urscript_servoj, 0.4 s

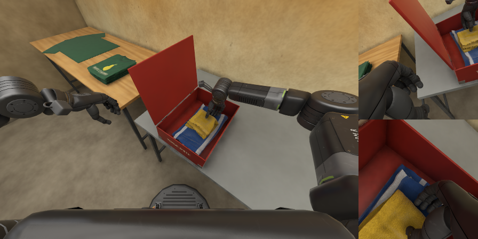R joints 83 36 -99 87 67 -72 95, 525 -173 59, -25 27 -93, 76 -54 -36, 42, tips 16 18 124, 21 75 125, 4 76 126, -12 75 122, -28 77 109. L joints 91 88 -85 133 86 -52 26, 363 257 242, 1 -20 -98, -91 41 -9, 32, tips 15 -23 124, 21 -70 126, 4 -70 125, -13 -70 122, -28 -72 110. Torso joints 318. Base. Head 0 52. Camera 78 1 602, 60 0 -80, 0 -100 0
servoj([1.4478, 0.6296, -1.7322, 1.5179, 1.1691, -1.2587, 1.6505]) # right
rq_move(143) # right
set_thumb([0.016, 0.018, 0.124]) # right
set_index([0.021, 0.075, 0.125]) # right
set_middle([0.004, 0.076, 0.126]) # right
set_ring([-0.012, 0.075, 0.122]) # right
set_little([-0.028, 0.077, 0.109]) # right
servoj([1.5965, 1.5440, -1.4771, 2.3289, 1.4977, -0.9000, 0.4617]) # left
rq_move(170) # left
set_thumb([0.015, -0.023, 0.124]) # left
set_index([0.021, -0.070, 0.126]) # left
set_middle([0.004, -0.070, 0.125]) # left
set_ring([-0.013, -0.070, 0.122]) # left
set_little([-0.028, -0.072, 0.110]) # left
set_torso([0.318])
set_base([0.000, 0.000, 0.0000])
set_head([0.0011, 0.8995])

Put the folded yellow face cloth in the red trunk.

servoj([1.5153, 0.6383, -1.7432, 1.5854, 1.0769, -1.3239, 1.6684]) # right
rq_move(144) # right
set_thumb([0.015, 0.019, 0.124]) # right
set_middle([0.005, 0.076, 0.125]) # right
set_little([-0.028, -0.072, 0.109]) # left
set_head([0.0008, 0.8979])
